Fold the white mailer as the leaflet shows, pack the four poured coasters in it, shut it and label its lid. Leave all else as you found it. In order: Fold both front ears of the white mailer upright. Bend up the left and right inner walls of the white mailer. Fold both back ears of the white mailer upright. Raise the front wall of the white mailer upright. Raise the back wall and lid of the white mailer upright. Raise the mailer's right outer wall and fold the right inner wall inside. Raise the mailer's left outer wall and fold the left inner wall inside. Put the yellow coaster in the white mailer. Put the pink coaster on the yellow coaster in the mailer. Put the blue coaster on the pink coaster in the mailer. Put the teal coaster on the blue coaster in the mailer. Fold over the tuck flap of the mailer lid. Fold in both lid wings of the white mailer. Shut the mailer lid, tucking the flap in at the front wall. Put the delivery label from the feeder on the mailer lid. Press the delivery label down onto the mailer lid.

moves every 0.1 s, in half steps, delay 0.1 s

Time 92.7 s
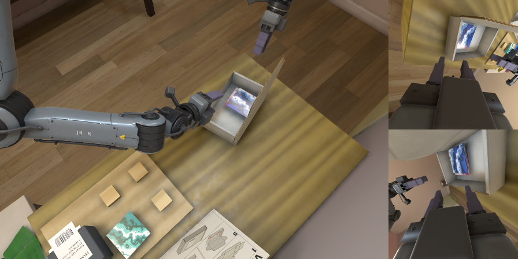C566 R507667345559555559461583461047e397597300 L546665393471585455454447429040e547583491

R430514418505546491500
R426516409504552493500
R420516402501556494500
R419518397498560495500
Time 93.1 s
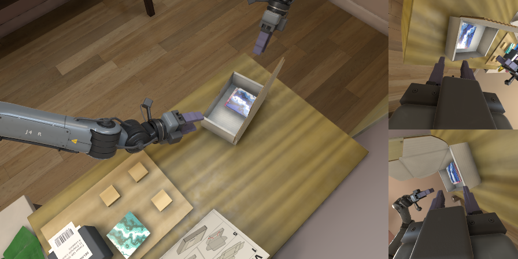C566 R491669327578549538456587478046e377588302 L546665393471585455454447429040e547583491

R416518393498562495500
R415518395501562494500
R413518394500564496500e453498564
R411518395498564495500e464506569
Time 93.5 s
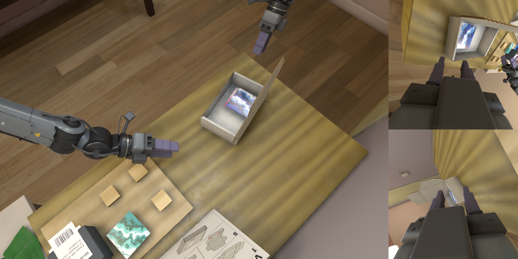C566 R473672304589546501454589499046e362582313 L546665393471585455454447429040e547583491

R409518394498562495500
R408520395500562496500
R409520398500562496500
R412524409500558496500e504534561
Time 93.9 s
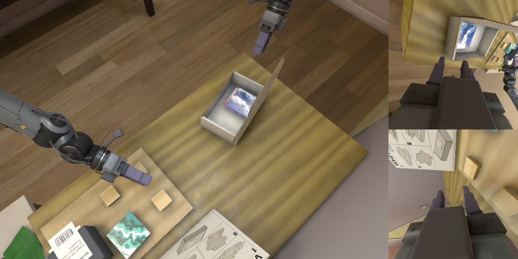C566 R454676281581543460461590518046e356584327 L546665393471585455454447429040e547583491

R439538439499540497500
R471546469498520499500
R490534488500508500500
R496514498500504500500
